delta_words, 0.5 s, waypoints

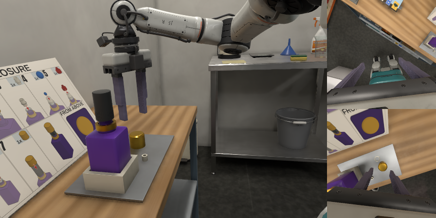R -97 211 658, 0 100 0, 67 0 74, 62. L 84 -58 61, 0 100 0, -44 0 90, 128. Base. Camera 326, -2 30 95, 100 6 0

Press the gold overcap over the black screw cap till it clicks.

R right 1 down 42 away 6 ccw 11 L right 0 B500500500
